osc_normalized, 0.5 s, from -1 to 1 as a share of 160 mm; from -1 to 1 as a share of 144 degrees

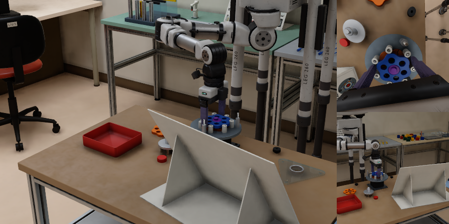R 650 27 891, 0 1 -100, -100 4 0, 96. Base. Camera 2000 778 1591, -75 -52 -40, -56 83 -1

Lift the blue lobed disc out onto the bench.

[0.000, -0.001, -0.002, 0.000, 0.000, 0.000, -0.36, 0.000, 0.000, 0.000]
